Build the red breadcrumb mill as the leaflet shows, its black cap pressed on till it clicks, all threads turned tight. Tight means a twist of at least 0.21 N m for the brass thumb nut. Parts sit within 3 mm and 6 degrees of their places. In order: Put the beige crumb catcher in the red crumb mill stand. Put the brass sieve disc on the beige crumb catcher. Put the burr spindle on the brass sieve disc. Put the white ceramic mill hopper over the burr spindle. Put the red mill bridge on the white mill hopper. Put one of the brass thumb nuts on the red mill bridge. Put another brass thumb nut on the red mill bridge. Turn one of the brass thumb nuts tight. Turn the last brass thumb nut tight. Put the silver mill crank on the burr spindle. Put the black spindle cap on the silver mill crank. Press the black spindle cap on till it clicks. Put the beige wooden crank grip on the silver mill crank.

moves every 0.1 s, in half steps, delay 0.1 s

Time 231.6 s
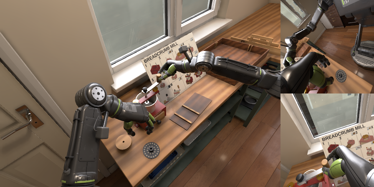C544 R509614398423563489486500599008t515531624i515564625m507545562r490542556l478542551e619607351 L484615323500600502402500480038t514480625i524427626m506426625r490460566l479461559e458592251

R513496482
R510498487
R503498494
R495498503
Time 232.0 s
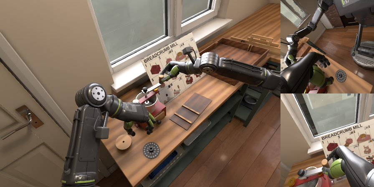C544 R512614395423563489486500599008t515531624i515564625m507545562r490542556l478542551e622608351 L484615323500600502402500480038t514480625i524427626m506426625r490460566l479461559e458592251

R491498507
hold
R498496500
hold
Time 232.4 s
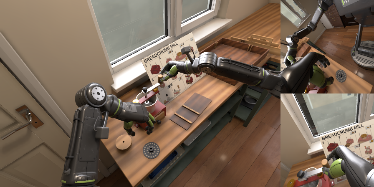C544 R511615396423563489486500599008t515531624i515564625m507545562r490542556l478542551e621608351 L484615323500600502402500480038t514480625i524427626m506426625r490460566l479461559e458592251

hold
R502496498t501506498i501494498
Rt500502500i500498500
Rt500499500i500501500
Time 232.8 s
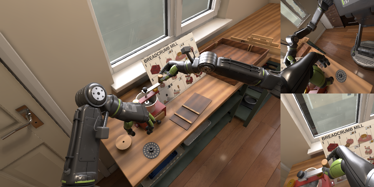C544 R511614397423563489486500599008t515531624i515564625m507545562r490542556l478542551e621608351 L484615323500600502402500481038t514480625i524427626m506426625r490460566l479461559e458592251

R503494496t500497500i500503500
R514486498t500495500i500505500
R529474499t500492500i500507500m500499505r500500503l500499501
R545456487t500494500i500504500m500498507r500499504l501498505
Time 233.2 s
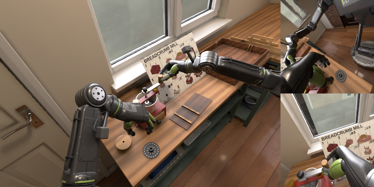C544 R512613397423563489486500599013t515528624i515567625m507545562r490542556l478542551e622607351 L484615323500600502402500480038t514480625i524427626m506426625r490460566l479461559e458592251

R557442471m500498507r500498507l500499504
R558438453m500500506r500500504l500499503e556468495
R550442443m500500505r500501503l500500502e552468494
R536454451r500500502
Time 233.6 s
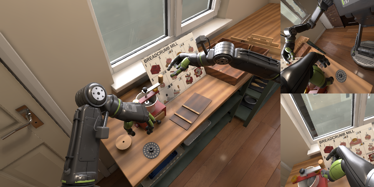C544 R524603391423562489486500599020t515522624i515571625m507543571r490541562l478540556e633602350 L485615323500600502402500480038t514480625i524427626m506426625r490460566l479461559e458592251

R522472465r500500502l501500502
R509484483
Rr500499501l500500502
R500498498r500499501
